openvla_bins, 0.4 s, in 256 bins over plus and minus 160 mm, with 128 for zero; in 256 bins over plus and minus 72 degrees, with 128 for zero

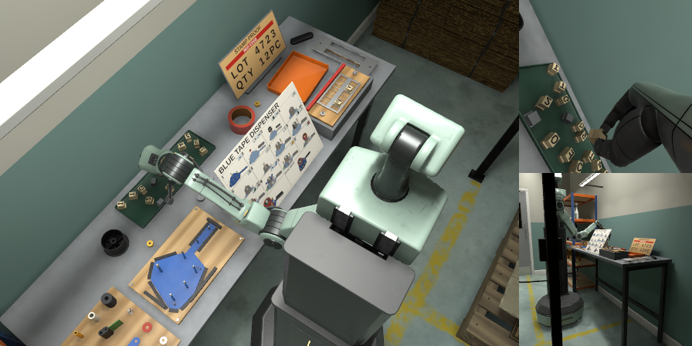R -318 -21 1523, 12 6 99, -93 -33 13, 3, tips 20 41 148, 22 72 150, 8 53 79, -13 49 71. Base. Camera 2296, -2 -50 -87

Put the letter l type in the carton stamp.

191 67 106 128 140 149 0 128 128 128 128 128 128 128 128 127 128 129 126 128 128 128
